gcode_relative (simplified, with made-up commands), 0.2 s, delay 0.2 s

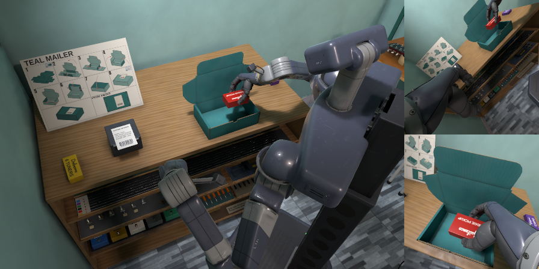R 418 -155 970, 21 42 -88, 84 -54 -5, 50, tips 15 13 124, 24 77 125, 7 78 125, -10 43 55, -22 42 51. L 310 345 1038, 6 -6 -100, -70 71 -9, 59, tips 15 -10 124, 24 -84 125, 7 -84 125, -10 -40 67, -21 -38 59. Base. Camera -30 731 1839, 38 -55 -75, -82 -58 1

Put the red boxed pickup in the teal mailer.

T1 G91 G1 X10.3 Y23.9 Z-4.5 A-0.3 B0.3 C0.7 S34.9
T2 G91 G1 X0.0 Y0.8 Z-0.2 A0.0 B0.0 C0.0 S59.1
